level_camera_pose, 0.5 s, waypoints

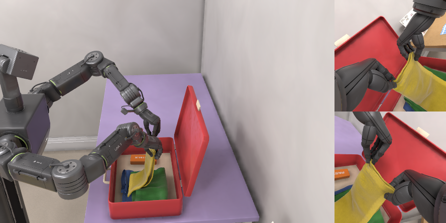R -55 864 1128, 3 99 15, 88 -9 46, 2, tips 13 33 104, 17 49 106, 3 47 105, -11 41 102, -23 43 92. L -60 844 1226, 5 99 -16, -93 10 36, 0, tips 13 -32 105, 17 -44 106, 2 -40 106, -10 -39 102, -24 -40 92. Base. Camera 1097, 0 51 86, 100 0 0
R486716532503599515588491546002t500500500i500500500m500500500r500500500l500500500 L485711557505599484407510536000t500500500i500500500m500500500r500500500l500500500 B500500500

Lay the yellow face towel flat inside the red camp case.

R497723533506598518588486545000t502520491i500485494m501493497 L496718557509598483408515535000t503475488i499516493m502508496r500499500
